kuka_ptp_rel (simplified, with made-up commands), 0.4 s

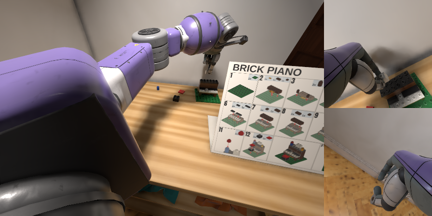R joints 49 124 4 97 -82 77 -131, 454 -491 326, 0 0 -100, 76 -65 0, 7, tips 17 31 107, 18 63 108, 6 44 74, -10 40 66. L joints -46 133 89 52 60 -77 60, 690 477 138, 0 0 -100, -61 -79 0, 3, tips 15 -34 124, 16 -59 125, 7 -45 64, -10 -42 57. Torso joints 262. Base. Head 60 40. Camera 171 73 393, 38 66 -64, 87 -50 0

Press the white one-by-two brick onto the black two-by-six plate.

R: PTP_REL {A1 -0.02, A2 0.02, A3 0.06, A4 -0.18, A5 0.08, A6 0.03, A7 -0.15}
R: GRIP(6.5)
L: PTP_REL {A1 -2.38, A2 2.47, A3 -0.55, A4 -3.72, A5 0.50, A6 3.19, A7 -0.62}
L: GRIP(0.0)
SET_torso({t1 -0.8})
